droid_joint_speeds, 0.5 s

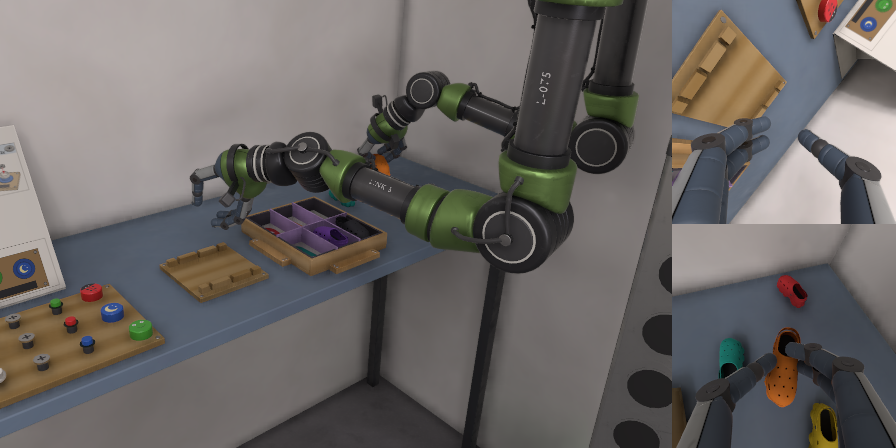R joints 1 -10 113 7 -59 110, 527 -289 110, 38 -52 -76, -63 -75 19, 14, tips 0 -16 145, 12 10 145, -12 20 147. L joints -7 -6 103 -48 -24 -118, 619 196 131, 67 -3 -74, 71 31 63, 30, tips 0 24 145, 12 -23 147, -12 -23 147. Torso joints 688. Base. Camera -73 990 594, 44 -79 -42, -87 -50 4

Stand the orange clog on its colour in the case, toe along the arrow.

[-0.53, 0.18, -0.21, 0.08, 0.06, -0.14, 0.99, 0.000, -0.007, 0.002, 0.000, 0.004, 0.002, 0.000, 0.004, 0.002, 0.00, 0.00, 0.00, 0.00, 0.00, 0.00, 0.77, 0.000, 0.000, 0.000, 0.000, 0.000, 0.000, 0.000, 0.000, 0.000, 0.000, 0.000, 0.000, 0.000]
